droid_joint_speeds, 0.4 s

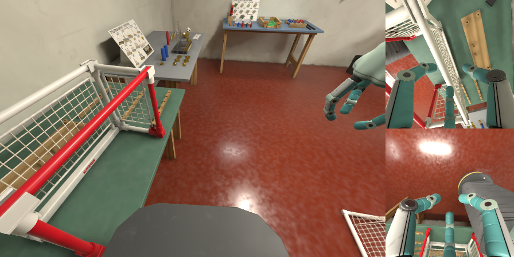R joints 121 59 -89 107 -123 145 26, 403 -329 325, 0 0 -100, -85 52 0, 41, tips 0 -29 147, 25 15 147, -25 14 146. L joints 157 67 -126 91 -139 163 39, 355 480 386, -1 0 -100, -1 100 0, 58, tips 0 37 147, 32 -18 147, -32 -18 147. Torso joints 246. Base. Head 3 44. Camera 106 5 555, 72 4 -70, 5 -100 0

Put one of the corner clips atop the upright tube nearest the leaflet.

[0.00, 0.00, 0.00, 0.00, 0.00, 0.00, 0.00, 0.71, 0.000, 0.000, 0.000, 0.000, 0.000, 0.000, 0.000, 0.000, 0.000, 0.13, 0.02, -0.22, -0.17, -0.05, -0.05, -0.22, 0.59, 0.000, 0.000, 0.000, 0.000, 0.000, 0.000, 0.000, 0.000, 0.000, 0.000, 0.000, 0.000, 0.000, 0.00, 0.00]
